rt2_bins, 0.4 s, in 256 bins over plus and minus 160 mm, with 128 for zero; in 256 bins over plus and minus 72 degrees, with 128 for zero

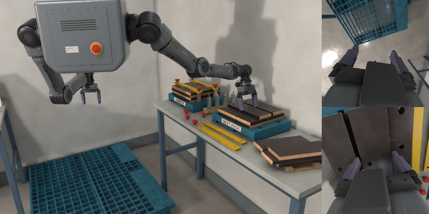R 360 -767 975, -22 -13 -97, -50 86 0, 94. L 525 214 977, 0 0 -100, 0 -100 0, 94. Base. Camera -1071 -361 1501, 94 7 -34, 6 -100 -5

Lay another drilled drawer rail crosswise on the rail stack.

0 90 121 145 125 129 143 0 128 128 128 128 128 128 0 128 128 128
